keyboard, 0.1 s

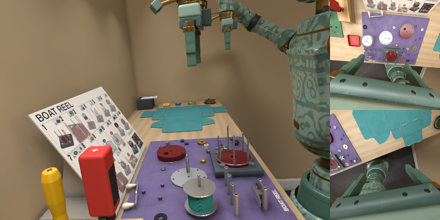R 300 -12 1078, 0 100 0, 23 0 97, 110. L 73 17 561, 0 100 0, 23 0 97, 110. Base. Camera 358, -2 24 97, 100 10 0

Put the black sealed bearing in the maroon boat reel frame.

B 6 -13 0.6
